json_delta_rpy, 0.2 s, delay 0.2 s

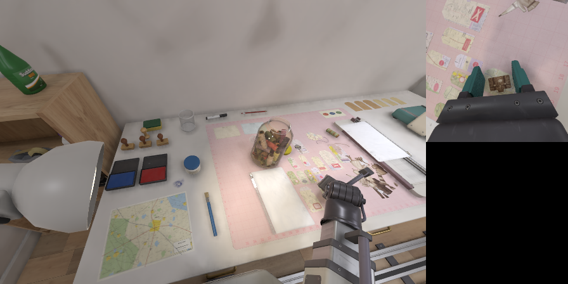R 481 397 23, 62 34 -70, 48 -88 0, 54. Base. Camera -30 247 561, 12 65 -75, 98 -19 0

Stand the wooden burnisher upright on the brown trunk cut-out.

{"arm": {"position": {"x": -0.2, "y": -0.2, "z": 22.3}, "rotation": {"roll": 0.2, "pitch": -0.4, "yaw": 0.0}}}
